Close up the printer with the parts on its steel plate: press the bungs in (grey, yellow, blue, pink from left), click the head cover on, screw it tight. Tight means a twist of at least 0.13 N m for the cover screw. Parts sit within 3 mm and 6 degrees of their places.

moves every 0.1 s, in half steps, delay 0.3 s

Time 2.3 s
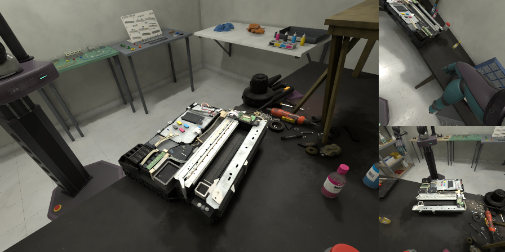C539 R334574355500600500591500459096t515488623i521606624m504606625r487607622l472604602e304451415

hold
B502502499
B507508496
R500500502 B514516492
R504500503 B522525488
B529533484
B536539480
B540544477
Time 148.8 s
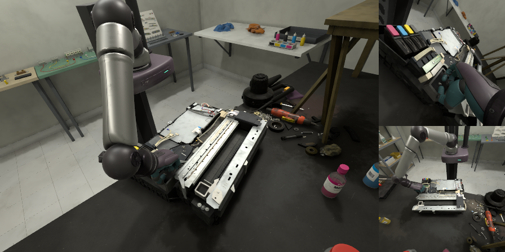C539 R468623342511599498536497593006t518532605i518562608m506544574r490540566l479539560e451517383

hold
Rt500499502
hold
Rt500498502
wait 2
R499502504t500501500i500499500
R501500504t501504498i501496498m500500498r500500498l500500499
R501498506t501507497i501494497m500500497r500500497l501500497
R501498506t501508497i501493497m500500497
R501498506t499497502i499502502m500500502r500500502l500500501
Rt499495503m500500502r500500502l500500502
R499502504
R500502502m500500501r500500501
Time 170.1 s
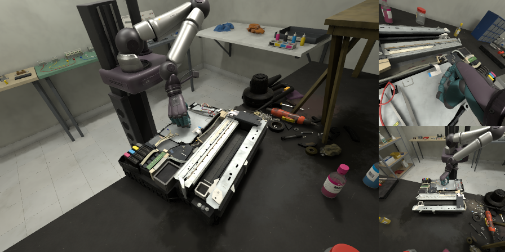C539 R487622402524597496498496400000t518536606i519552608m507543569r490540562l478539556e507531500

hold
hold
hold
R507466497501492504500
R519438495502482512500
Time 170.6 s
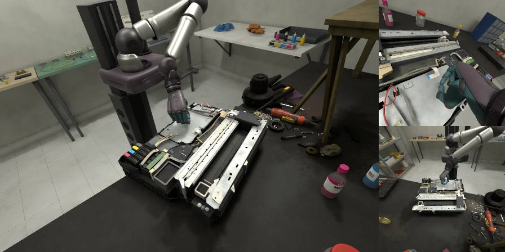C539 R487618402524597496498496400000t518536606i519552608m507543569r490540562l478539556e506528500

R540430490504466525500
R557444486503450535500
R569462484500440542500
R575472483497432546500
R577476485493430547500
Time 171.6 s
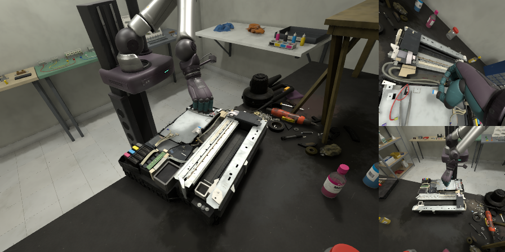C539 R504606399487599497550504414000t518536606i519552608m507543569r490540562l478539556e497505495

R576486493468426536500t500502499i500499500r500501499e503536533
R576488493465426531500e507546535
R578494493462424523500t500503499e514570543
R578500493461424516500e521602548
R580508492460422508500e527640551
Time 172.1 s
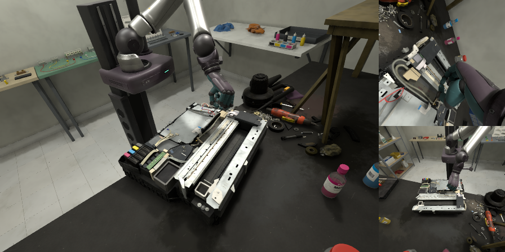C539 R518602396468589469583510446000t518536606i519552608m507543569r490541562l478539556e497509500

R583512488459420502500e530672541
R585514484460418496500e531688523
R588516483461418490500
R588518481464418484500
R582524480466422483500e530640448
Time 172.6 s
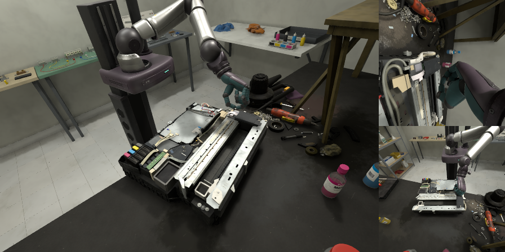C539 R534603393485575435599510490000t518537606i519552608m507543569r490541561l478539556e501528508

R565538481474434484500e542526419
R549546485482450487500e549424402
R530536490491470491500e539394417
R517520496495484495500e522422445
Re508464475
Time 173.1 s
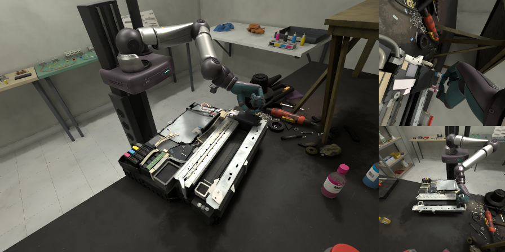C539 R553609389530558424592505540000t518537606i519552608m507543569r490541561l478539556e509553500

hold
hold
hold
hold
hold
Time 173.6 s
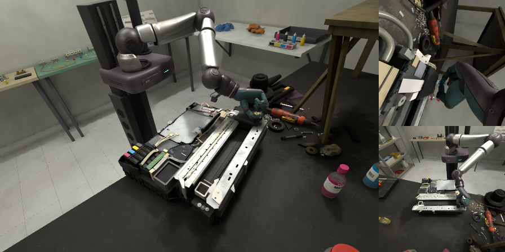C539 R555611389536555425589504546000t518537606i519552608m507543569r490541561l478539556e512544493

hold
hold
hold
hold
hold
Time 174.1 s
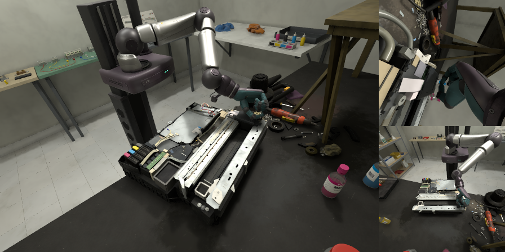C539 R555611389536555425589504546000t518537606i519552608m507543569r490541561l478539556e512544493

R496496499
Re498504500
hold
Re495508503
R498496500e495508505
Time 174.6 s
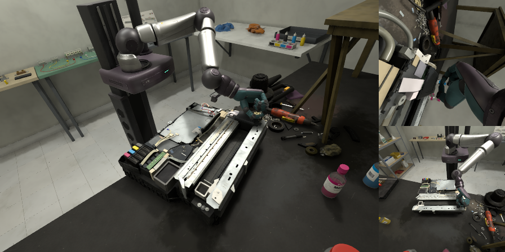C539 R555611389536555425589504546000t518537606i519552608m507543569r490541561l478539556e512544493

Re493512505
Re491512505
R498498500e491514505
Re491512503
R498498500
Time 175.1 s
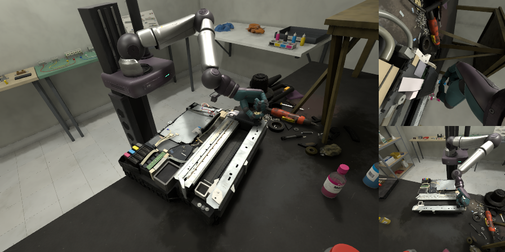C539 R555611389536555425589504546000t518537606i519552608m507543569r490541561l478539556e512545494

hold
hold
hold
hold
R496502501e499516504
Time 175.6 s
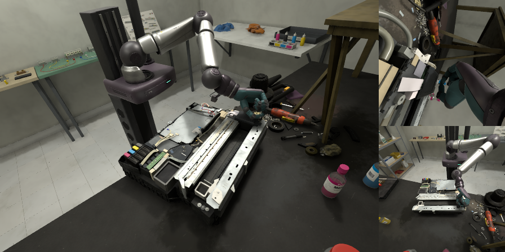C539 R555611389536555425589504546000t518537606i519552608m507543569r490541561l478539556e510547494

R496504501500500498500e500530510
R495504503e500538512
R498504502e500536510
Re501528508
hold
hold
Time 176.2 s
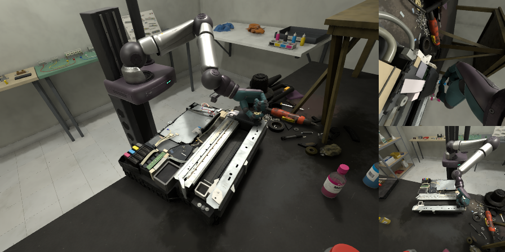C539 R555612389537555425589504546000t518537606i519552608m507543569r490541561l478539556e510550496

hold
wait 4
Re500512502
R496500499e499524504
R496502499498500500500e499534506
Re499538508
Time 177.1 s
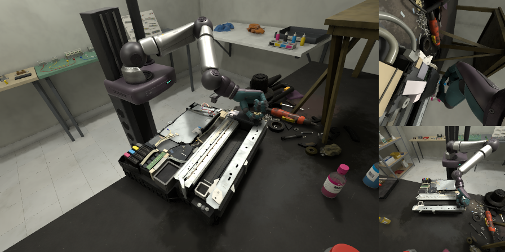C539 R555612389537555425589503546000t518537606i519552608m507543569r490541561l478539556e510553497

R498502500e499540506
R498502500e499536510
R498506500e501542506
R498506500500500498500e499536506
Re499528504
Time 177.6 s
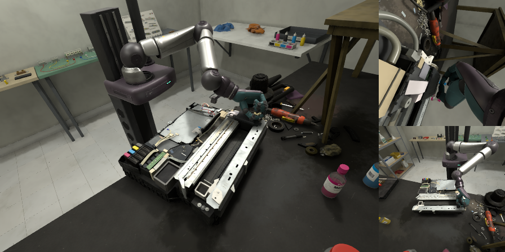C539 R555612389537555425589504546000t518537606i519552608m507543569r490541561l478539556e510559498

hold
hold
hold
hold
Rt500501499
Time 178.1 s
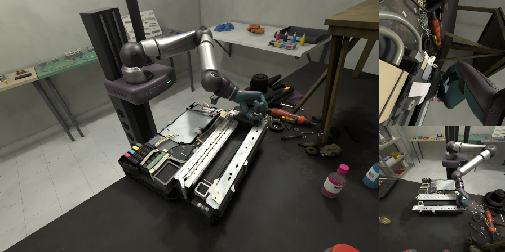C539 R555613389537554425589503546000t517537606i519553608m507543569r490541561l478539556e510565499

Rt500499500i500499500
Rt500498500i500502500
Rt500495501i499505500
Rt500493501i499510500m500500501r500500501l500500501
Rt500498500i498511500m500500502r500500502l500500502
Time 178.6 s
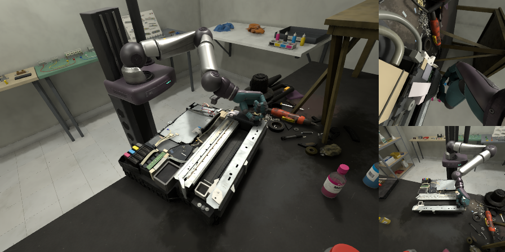C539 R555613389537554425589503546000t517536606i519552608m507543569r490541561l478539556e510565499

Ri499509500
Ri500503500m499500502r500500502
Ri500499500m499500503r500500502l501500501
Rt501502499i501497499r500499502
Ri500498499m500500499r500499500l501500499
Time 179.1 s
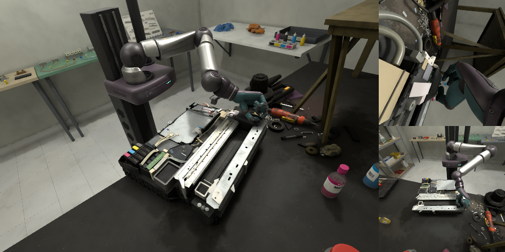C539 R555614389537554425589503546006t517532607i518564608m507543571r490541563l478539558e510565499

Rr500500498
Rm500500497l500500498
Rr500501498
Rm500500498l500500499
R496494499i500499500r500500499
R496486501t500498501i500499501m500499503r500500502l500500502
R493474503m500500505l500500502
R493464503
